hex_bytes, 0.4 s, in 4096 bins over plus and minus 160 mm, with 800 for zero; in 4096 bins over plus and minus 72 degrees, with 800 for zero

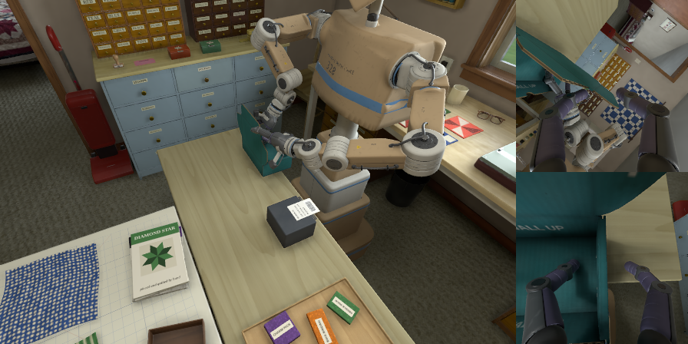R -13 762 970, -51 84 -17, -38 -4 92, 69, tips 0 -43 146, 0 43 147. L 9 587 783, -62 26 74, -61 -75 -25, 43, tips 0 30 146, 0 -29 146. Base. Camera 781, 0 70 71, 100 0 0

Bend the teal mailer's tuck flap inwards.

8008048018008008005FF8008008008008008007CC7B18647FE806AD7A83800800800800800800800800800
